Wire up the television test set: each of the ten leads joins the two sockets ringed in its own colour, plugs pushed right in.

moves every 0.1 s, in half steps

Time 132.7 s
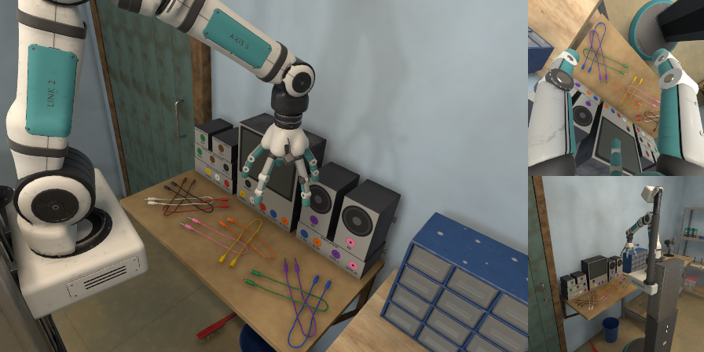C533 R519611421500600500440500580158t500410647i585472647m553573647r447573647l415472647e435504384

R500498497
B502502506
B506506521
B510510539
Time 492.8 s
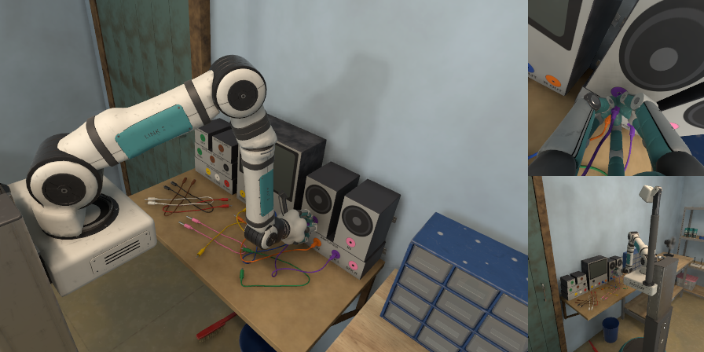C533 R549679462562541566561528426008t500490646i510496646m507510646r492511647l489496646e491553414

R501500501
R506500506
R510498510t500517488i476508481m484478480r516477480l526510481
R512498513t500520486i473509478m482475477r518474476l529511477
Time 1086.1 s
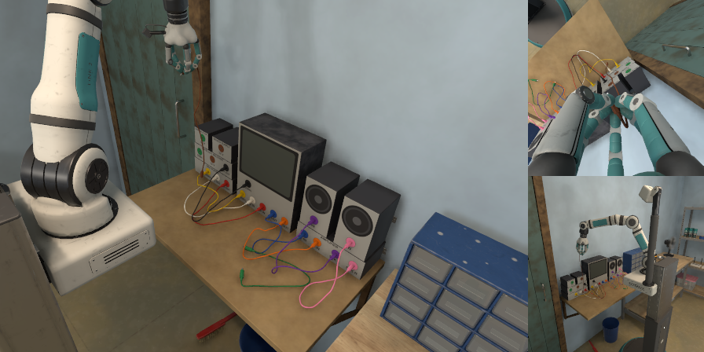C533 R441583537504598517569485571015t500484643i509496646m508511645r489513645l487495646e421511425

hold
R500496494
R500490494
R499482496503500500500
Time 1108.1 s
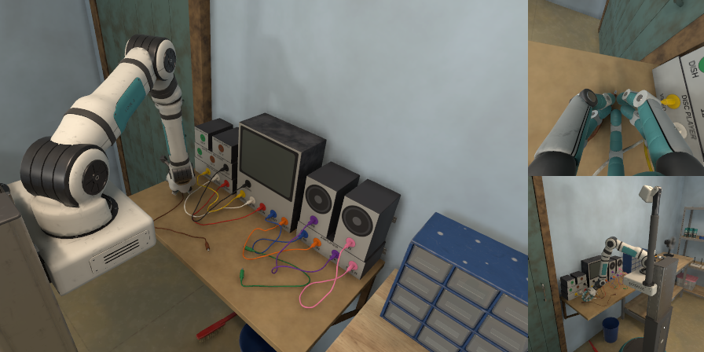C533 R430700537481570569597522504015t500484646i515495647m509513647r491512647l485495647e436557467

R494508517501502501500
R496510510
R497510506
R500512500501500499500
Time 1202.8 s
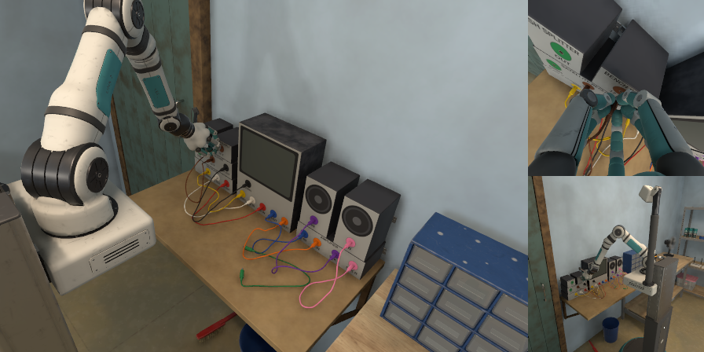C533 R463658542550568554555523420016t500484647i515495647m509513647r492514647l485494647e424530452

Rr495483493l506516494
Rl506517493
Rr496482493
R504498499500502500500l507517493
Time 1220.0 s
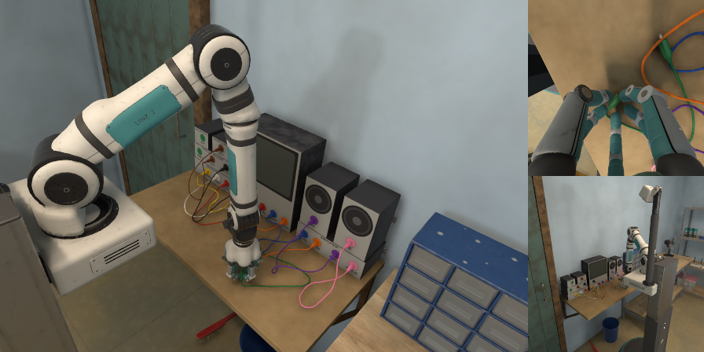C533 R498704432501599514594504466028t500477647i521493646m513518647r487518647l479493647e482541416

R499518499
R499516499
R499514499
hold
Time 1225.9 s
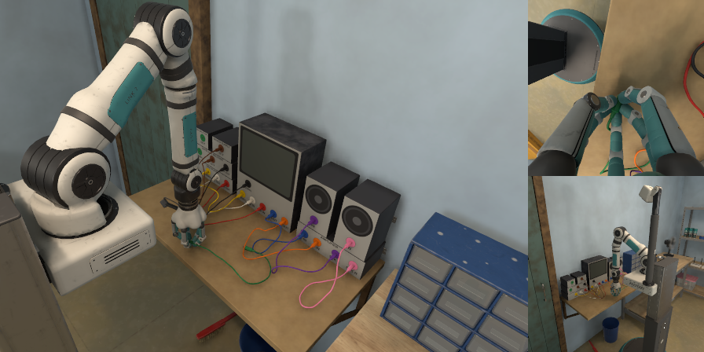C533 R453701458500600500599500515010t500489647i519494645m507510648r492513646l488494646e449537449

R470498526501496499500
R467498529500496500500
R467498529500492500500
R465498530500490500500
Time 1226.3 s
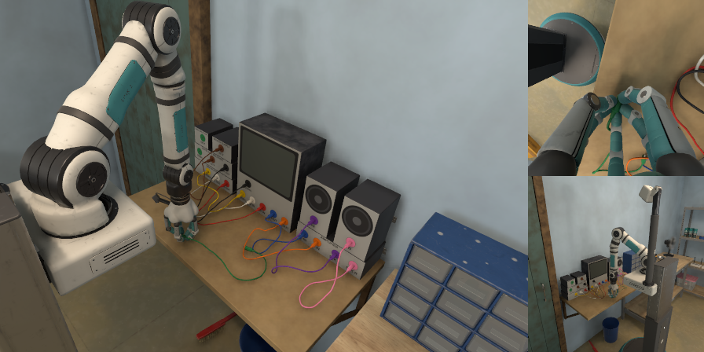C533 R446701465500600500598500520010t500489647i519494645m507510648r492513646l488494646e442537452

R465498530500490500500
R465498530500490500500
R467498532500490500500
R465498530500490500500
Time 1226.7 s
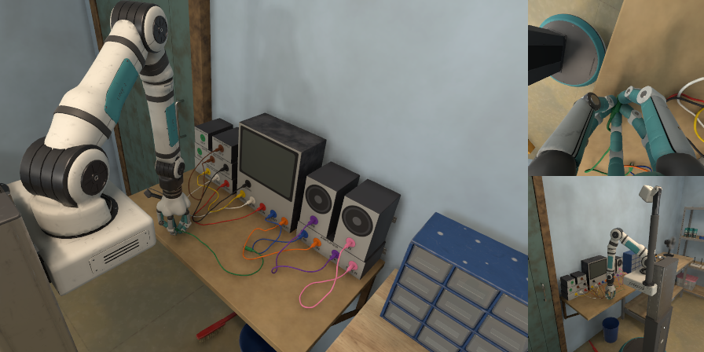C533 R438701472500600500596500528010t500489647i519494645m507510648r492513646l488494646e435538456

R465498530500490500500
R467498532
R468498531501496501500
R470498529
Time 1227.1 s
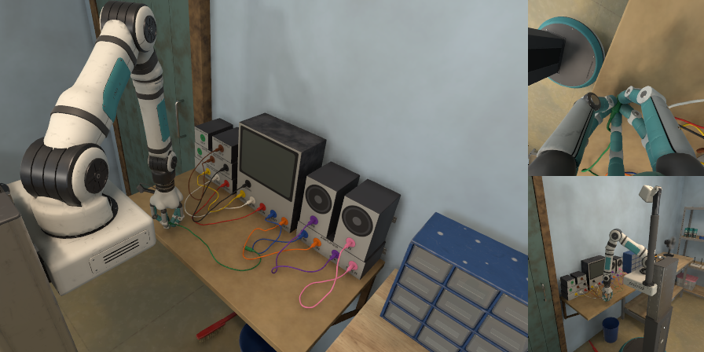C533 R431701480500600500595500532010t500489647i519494645m507510648r492513646l488494646e428539458

R474498522
R480498517
R487498510
R494498506
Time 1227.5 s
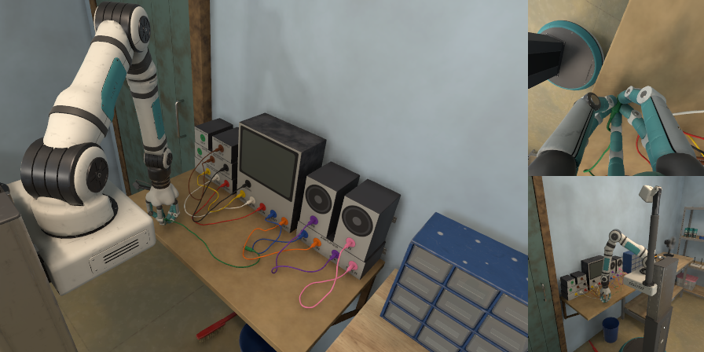C533 R427701483500600500595500532010t500489647i519494645m507510648r492513646l488494646e424539459

hold
hold
hold
R497498497
R492498500
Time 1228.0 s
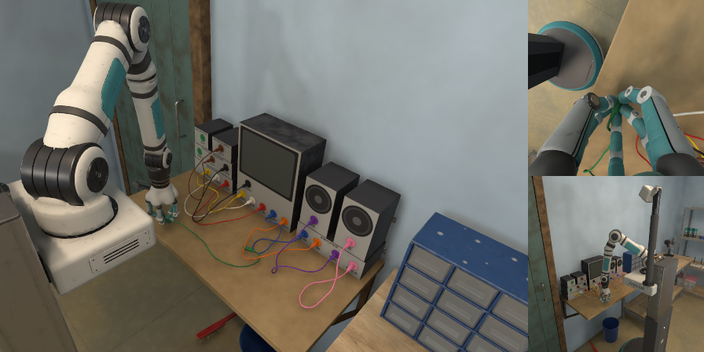C533 R426701484500600500595500532010t500489647i519494645m507510648r492513646l488494646e424539459

R480496505
R469496508
R459496512499498499500
R453496512499496499500
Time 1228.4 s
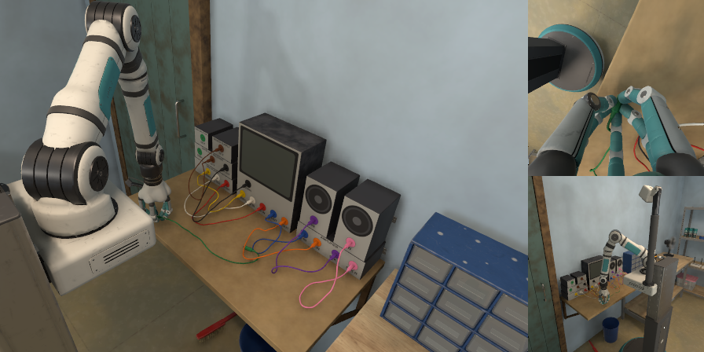C533 R419701486500600499594500533010t500489647i519494645m507510648r492513646l488494646e419539460

R452496513500494500500
R452496513501492501500
R452496513501490501500
R450496512501490501500
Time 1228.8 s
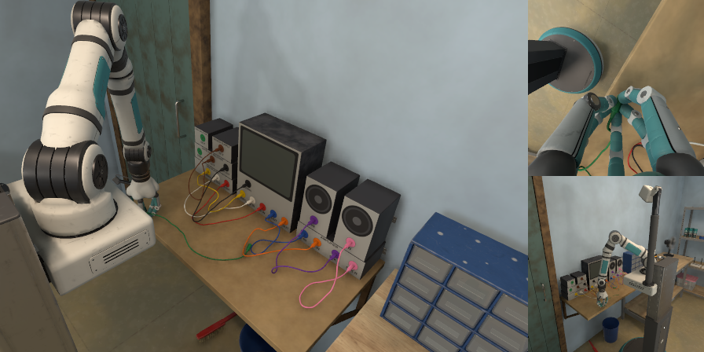C533 R408700490500600500592500539010t500489647i519494645m507510648r492512646l488495646e411540460

R450496512500490500500
R450496512500488500500
R452496510500488500500
R450496509501488501500
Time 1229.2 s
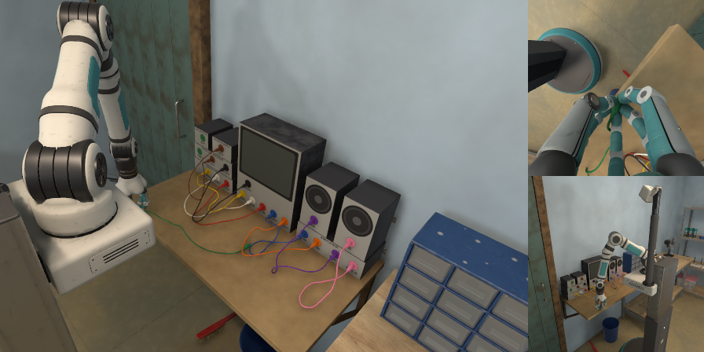C533 R396700493500600500588500547010t500489647i519494645m507510648r492512646l488495646e403541460

R450496509501488501500
R450496509500490500500
R449496507500492500500
R449496507501492501500
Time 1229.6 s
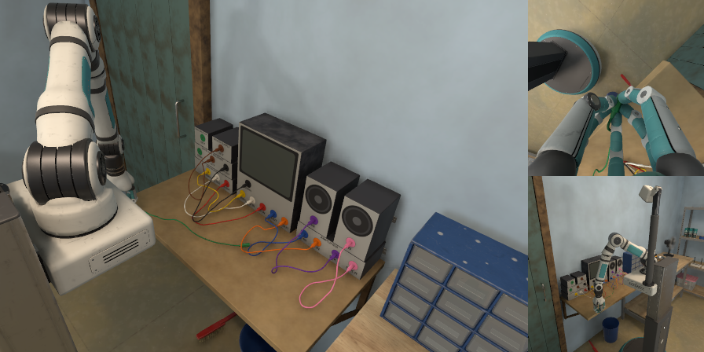C533 R385699495500600500585500553010t500489647i519494645m507510648r492512646l488495646e396541459

R450494506500494503500
R450494506499496501500
R452496508
R453498506
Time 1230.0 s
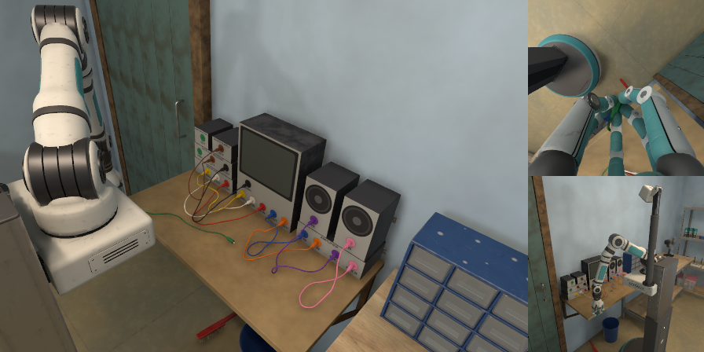C533 R374699497500600499583500555010t500489647i519494645m507510648r492512646l488494646e390543458

R460496505
R470496501
R482498501
R492498500
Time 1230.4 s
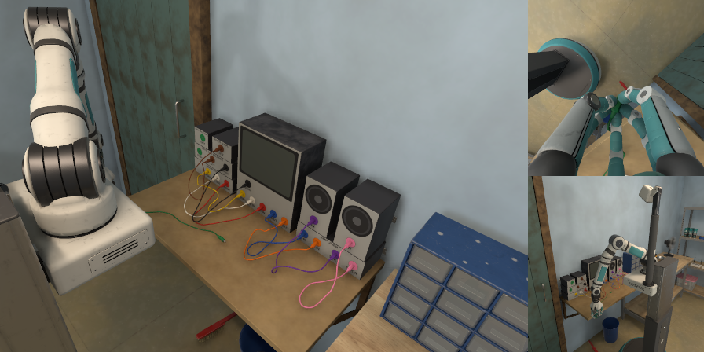C533 R368698498500600499583501555010t500489647i519494645m507510648r492512646l488494646e386544457

hold
hold
hold
R496498499
R489498500
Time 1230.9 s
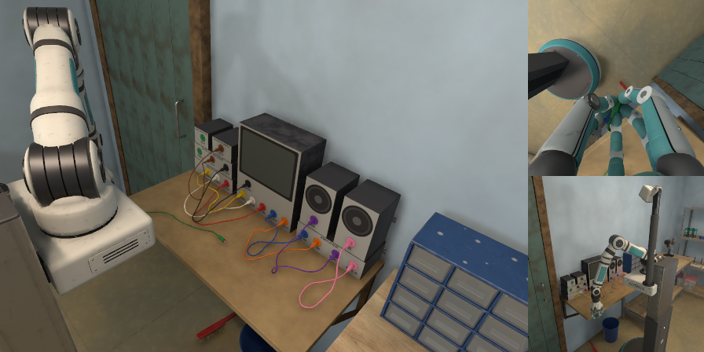C533 R367698498500600499583501555010t500489647i519494645m507510648r492512646l488495646e385544457

R470496504501500499500
R452494508
R438494510
R430492514
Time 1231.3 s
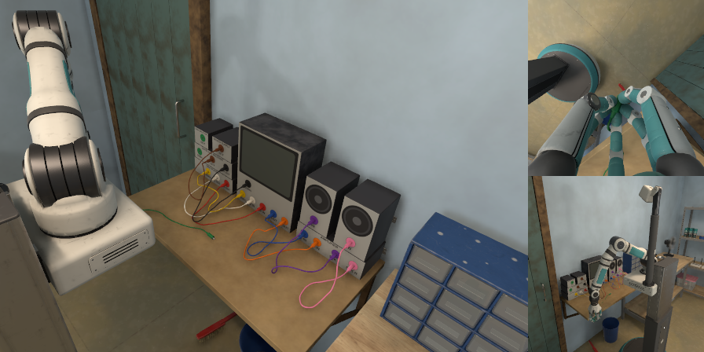C533 R356698500500600500583500555010t500489647i519494645m507510648r492512646l488495646e380546455

R430492520
R436490528
R465488542500506500500
R498484552500514503500
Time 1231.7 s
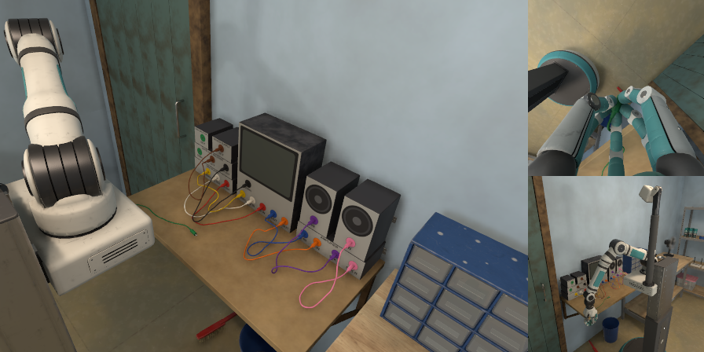C533 R345695508501600500585500553010t500489647i519494645m507510648r492512646l488495646e375550455

R532486550500522503500
R556488544500528500500
R566490537500532500500
R566492534501534499500
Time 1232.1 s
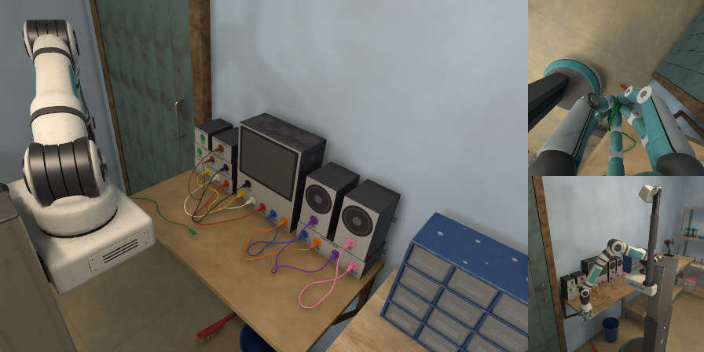C533 R356693518500600499595501533010t500489647i519494645m507510648r492512646l488495646e382551459

R567496532501536499500
R567498530500538500500
R567500527500540500500
R567502527501540499500
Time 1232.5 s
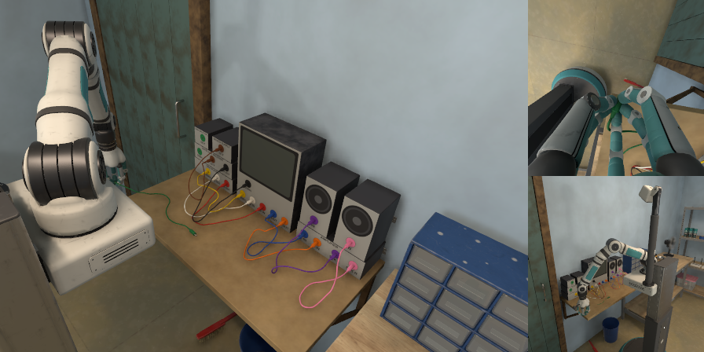C533 R371694525500600499600500503010t500489647i519494645m507510648r492512646l488495646e390552463

R567504524501542499500
R567504524501542499500
R567506524501542499500
R566508522500542500500
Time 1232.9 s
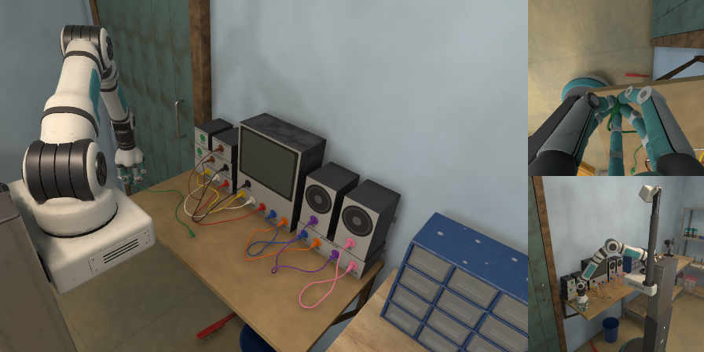C533 R386695531500600500596500471010t500489647i519494645m507510648r492512646l488495646e398554466

R567508521500540500500
R567510521501540499500
R567512521501538499500
R567510521501536499500
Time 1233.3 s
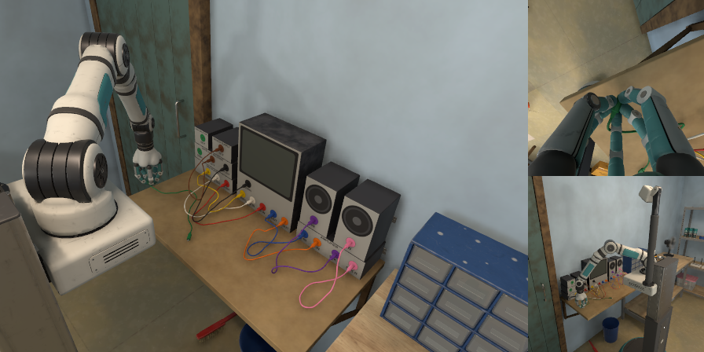C533 R401698537500600500583500444010t500489647i519494645m507510648r492512646l488494646e406558469

R569512520500534500500
R569512523500532500500
R567508524501526499500
R563504522501520499500
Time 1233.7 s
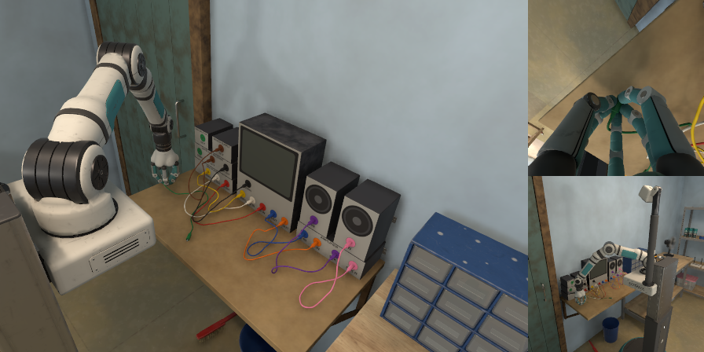C533 R417701543500600500568500427010t500489647i519494645m507510648r492512646l488495646e415563472

R555502519501512499500
R542498515
R525496509500500500500
R511498503
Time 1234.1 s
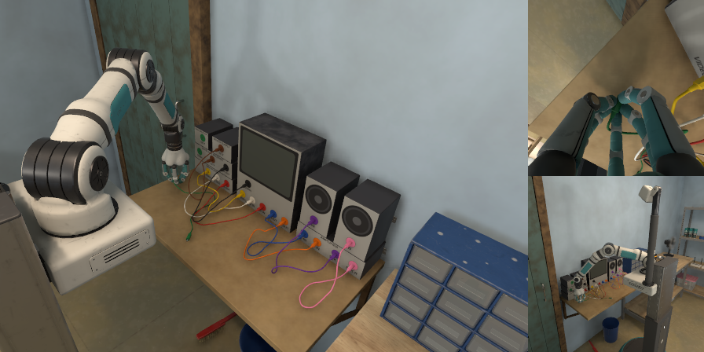C533 R425701546500600500565500424010t500489647i519494645m507510648r492512646l488495646e420567473

R503504500
R500512497
R500514497
R500512497
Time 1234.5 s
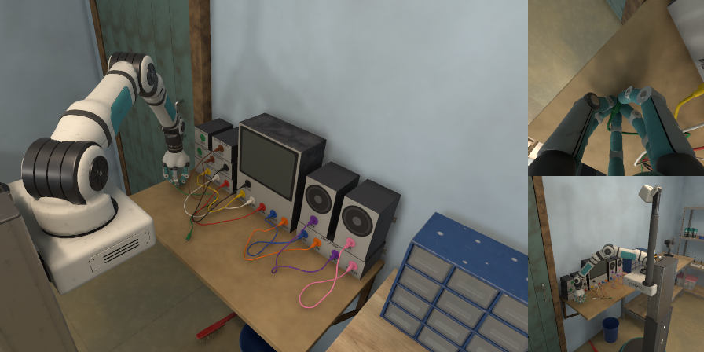C533 R425704546500600499565499424010t500489647i519494645m507510648r492512646l488495646e420569473

hold
R500498497
hold
hold
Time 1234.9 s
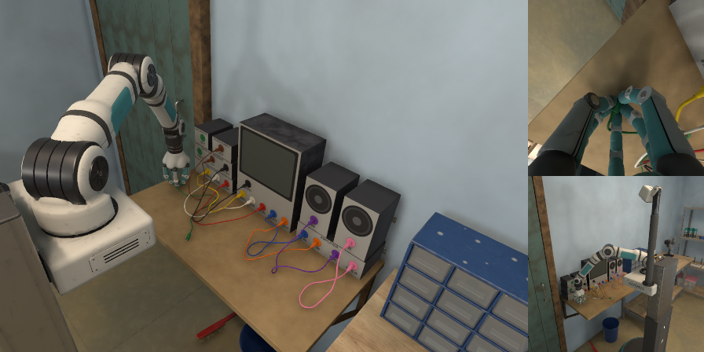C533 R425704546500600500565499424010t500489647i519494645m507510648r492512646l488494646e420570473

Ri482506490l520508487
Rt500508494i487504493m491487489r507489492l512506491
Rt500495498i498501499m500500496r499500498l498501498
Rt500487500i505499501m507510499r494508501l488498501
Rt500486500i506498501m508511499r493509501l487498501
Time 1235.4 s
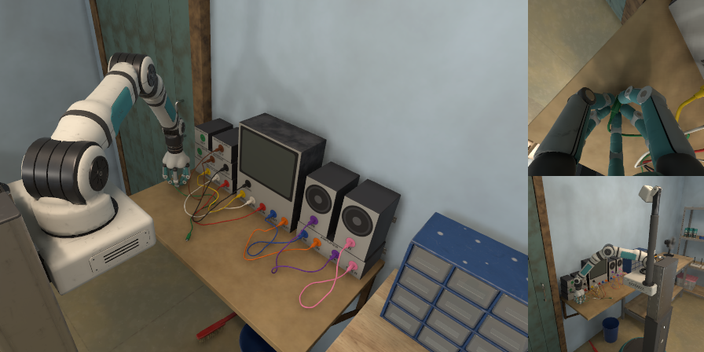C533 R425704546500600500565499424022t500481646i520493645m510514646r489516646l482494646e420570473

Rt500489501i508498502m508511501r493509501l488497501
Rt500496501i504499501m504505501r494506501l495499501
Rr498502501
Ri499500500r500499500l501500500
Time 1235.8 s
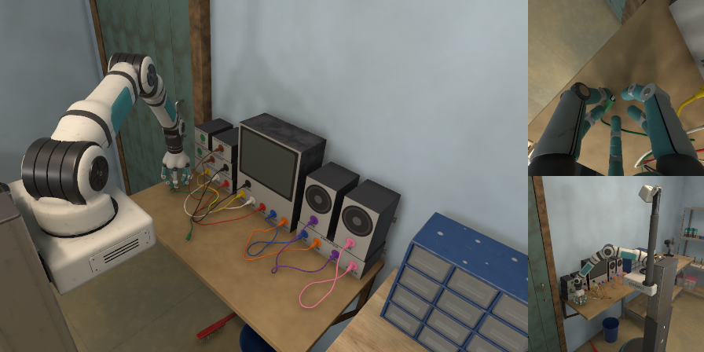C533 R425704546500600500565499424039t500474647i525492647m516522647r483523647l474492647e420570473

Rr502498500
R500496497m499499500
R500494497
R500492497
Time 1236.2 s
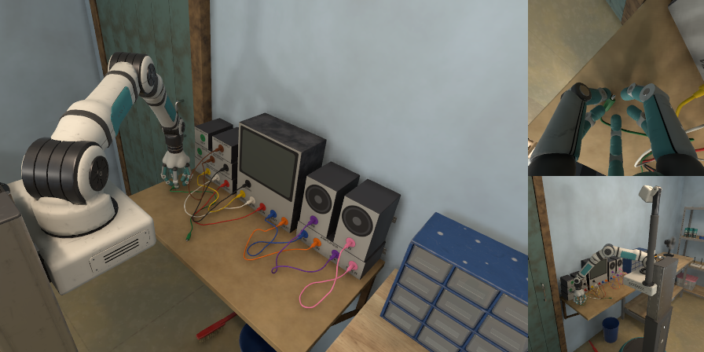C533 R425704546500600500565500424036t500474647i524492646m515521647r485521647l475492647e420570473

R500486497
R500478497
R500464497
R501452496
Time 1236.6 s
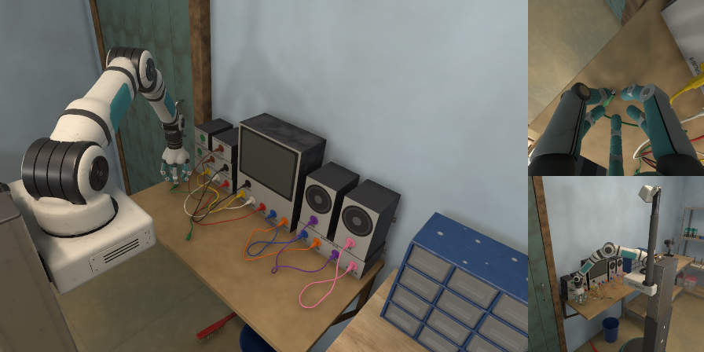C533 R425698546500600500565500424036t500474647i524492646m515521647r485521647l475492647e420566472

R500442497
R499446496
R500466497
R500488497
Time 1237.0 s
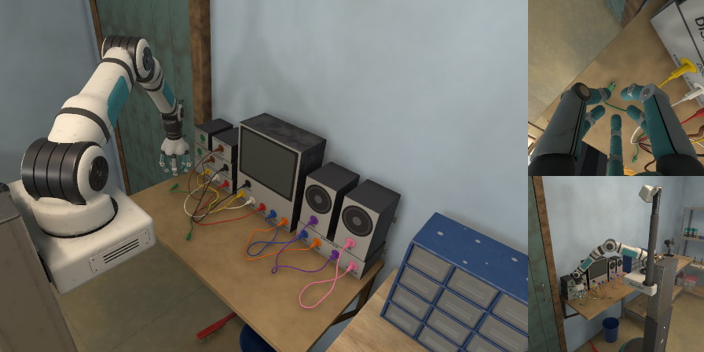C533 R425689546500600500565500424036t500474647i524492646m515521647r485521647l475492647e420559470

hold
R500498497
hold
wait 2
R496498493t500504500i497501500m498497500r502497500l503501500
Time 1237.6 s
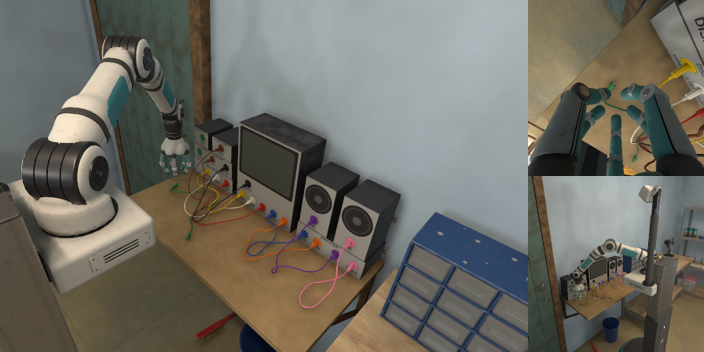C533 R425690546500600500565500424036t500474647i524492647m515521647r485521647l475492647e420559470

R492498486506500500500t500506500i494502500m496494500r504494500l506502500
R484500474516500499500t500506500i495502500m497496500r503496500l509503500
R477502461524500499500t500506500i495502500m497496500r503495500l505502500
R477502459533500499500t500505500i495502500m497496500r503496500l505502500
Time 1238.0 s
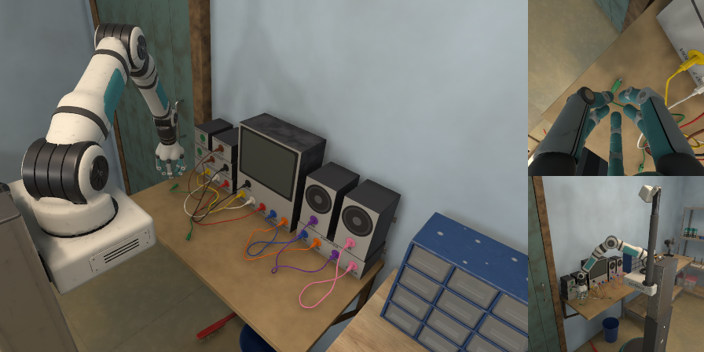C533 R421690541501599513565510425023t500481647i519494647m511516647r488516647l482494647e418551467

R481502460535502499500t500504498i496501498m497496498r503496498l504501498
R487504466533502499500t500510495i486504493m491488493r509488493l514504493
R491504473528502501500t500502499i498501499m499498499r501498499l502501499
R489504477524500502500t500506498i492503496m495493496r505493496l508503496
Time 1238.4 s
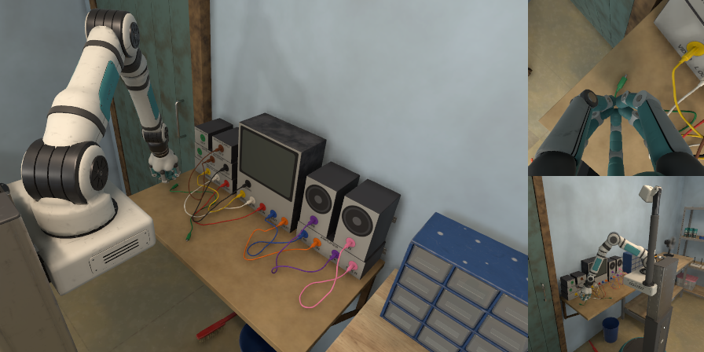C533 R418691535501593536564527428009t500487645i512496644m507510644r493510644l489496644e416544463

R489504480524500496500t500504498i494502497
R492506480523500489500t500497501i503499502m502503502r498503502l496499502
R496508479523500481500t500496502m503504503
R493510479519498473500i504499503
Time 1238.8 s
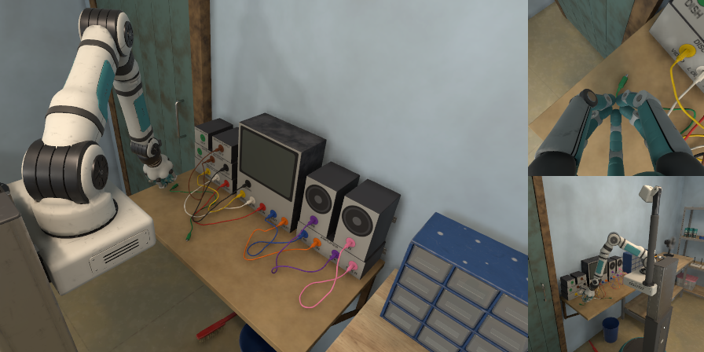C533 R416693532510585551568532434013t500485646i513495646m508512646r491512646l486496646e413544462

R493514481515498469500
R495516486511498468500
R496516487505498473500
R499510493502500484500
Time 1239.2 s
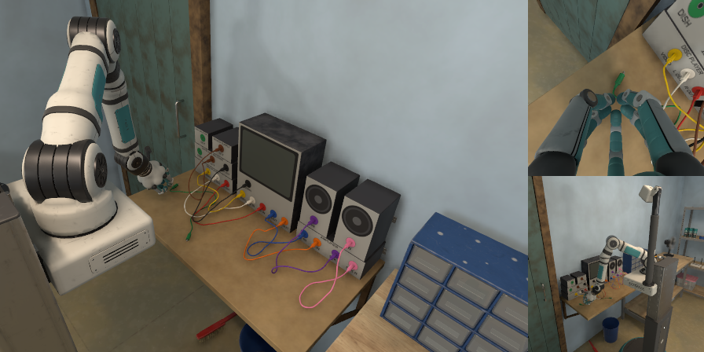C533 R415696529526578556575521437015t500485646i515495647m509512647r491512646l485495646e404549465

R499506496502500493500
hold
hold
hold
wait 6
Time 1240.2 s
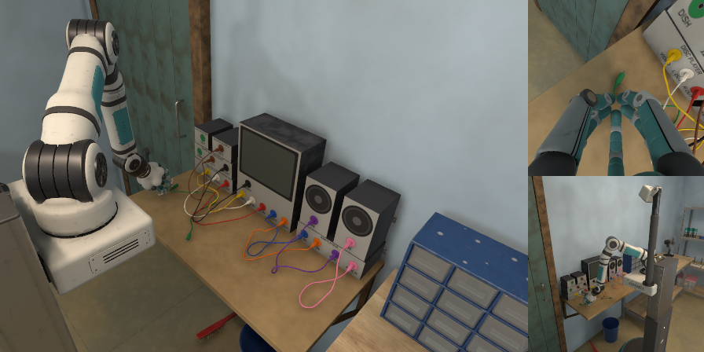C533 R415697529528578557575520437015t500485646i515495647m509512647r491512646l485495646e403550465

R504498507
R510498519500502500500
R511500523
R511502523
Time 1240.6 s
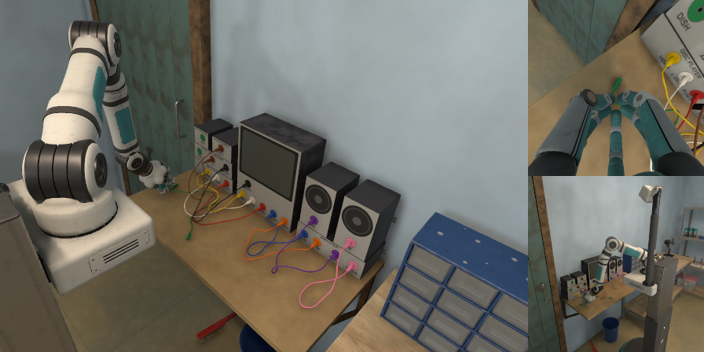C533 R417697533528578556574520436015t500485646i515495647m509512647r491512646l485495646e404551466

R512504524
R511504526500502500500
R511506526
R509506524
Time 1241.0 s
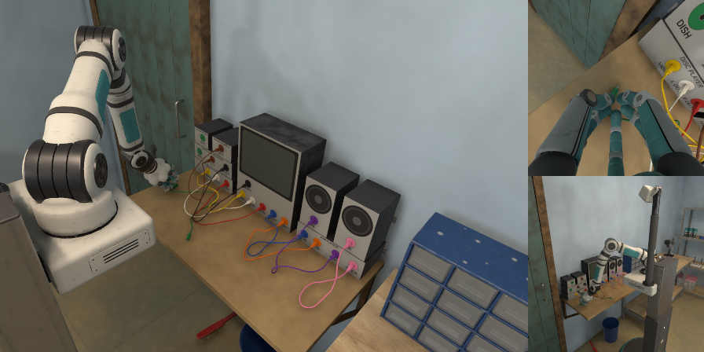C533 R419699539529578556574519435015t500485646i515495647m509512647r491512646l485495646e406555468

R510506519
R508508514
R507510510
R503512506501502499500
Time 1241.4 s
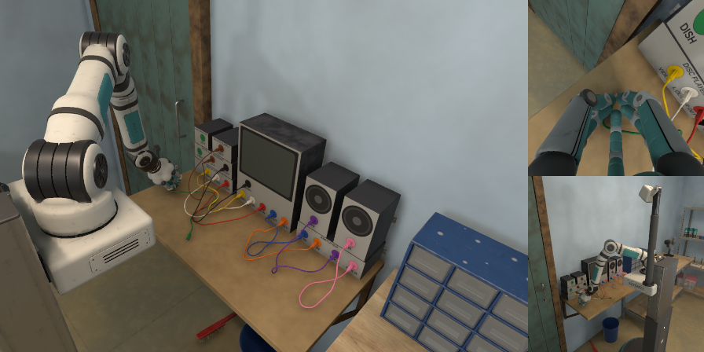C533 R421701543529578556574519435015t500485646i515495647m509512647r491512646l485495646e407558469

R500514500
R500514497500500500500
R500514497
R501516496l499501501
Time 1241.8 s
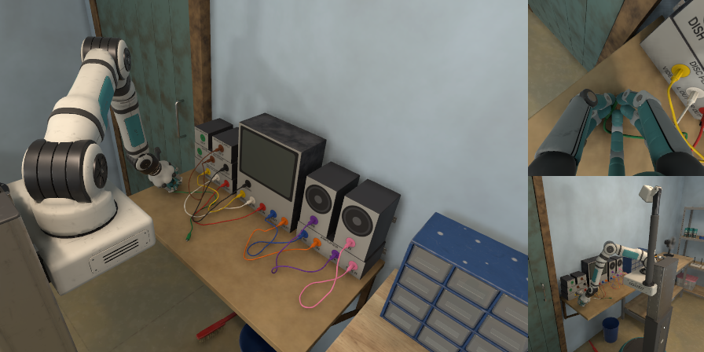C533 R421704544529578556573519435015t500485646i515495647m509512647r493514646l486493646e407561470

R500512497r497498501
R500510497r495499501l498503501
R500510497r494499502l496504502
hold
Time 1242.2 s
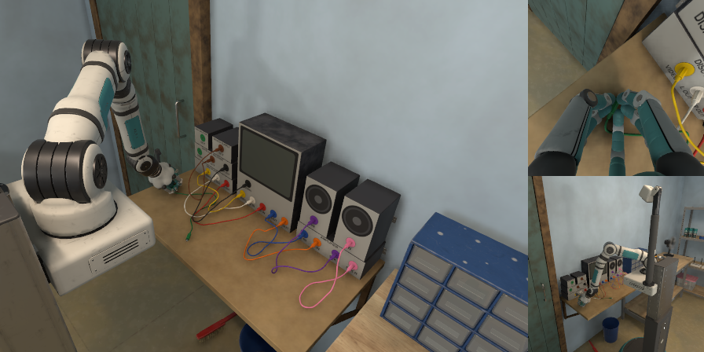C533 R421706544529578556573519435014t500484647i515495647m510512647r496513645l488492645e406562471

Rr492500503l495505502
Rr491500503
Rr490500503l494506502
R501508496l494507502
R501510496r489499504l493507503
R501512496r488499504l493508503
Rl492508502
Rr487498503l492509502
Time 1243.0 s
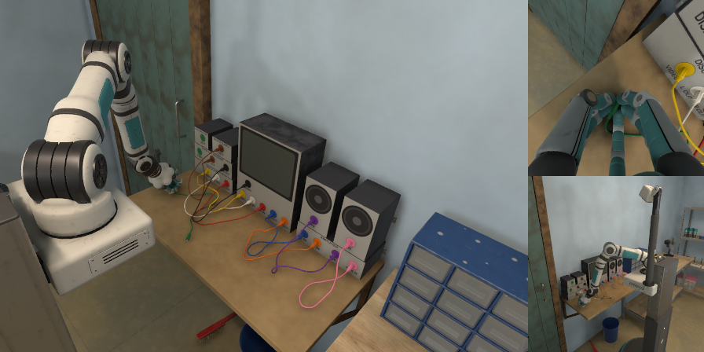C533 R421706544529577556573519435016t500484647i515495647m510513647r495515647l487493646e406563471

Rl491509502
Rr486497502l491510502
hold
Rr485497502l490511502
R501506496r484496502
R501498496
R500490494r484494502l491511502
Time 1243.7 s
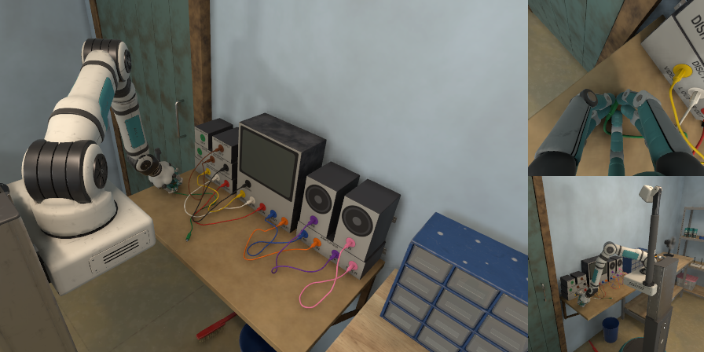C533 R421705544529577556573519435018t500484646i515495647m510513647r490516648l482494648e407562471

R500480494r486493501
R501464496500502500500r489492499l496510500
R506448503503508500500r494491497l501510498
R512434519506514497500r497488496l506510496
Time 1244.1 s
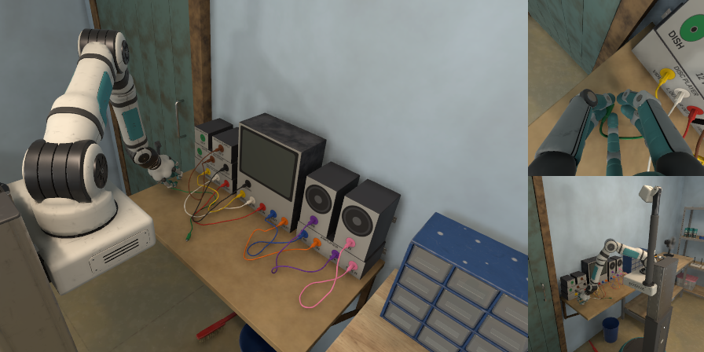C533 R422696545532577556571520432023t500484646i515495647m510513647r480518651l474496651e407556468

R519428529504518496500r500487495l509510495
R525430537504520496500r501486494l511509495
R530436543507522496500r503485493l512509494
R537448550507520496500r504484493l513509493
